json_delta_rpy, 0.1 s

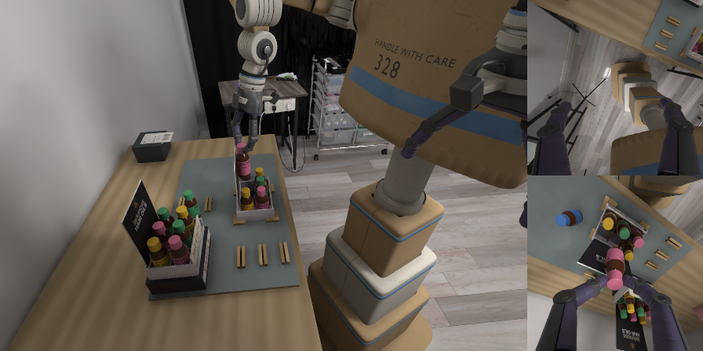R 357 -240 228, 26 1 -97, -7 100 0, 18, tips 0 -18 145, 0 17 146. L 241 193 376, 0 0 -100, 0 -100 0, 126, tips 0 75 146, 0 -74 147. Base. Camera 564 300 591, -34 -70 -63, -88 47 -4

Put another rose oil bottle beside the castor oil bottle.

{"right": {"position": {"x": -0.6, "y": 0.2, "z": -18.1}, "grip": 0.03}}
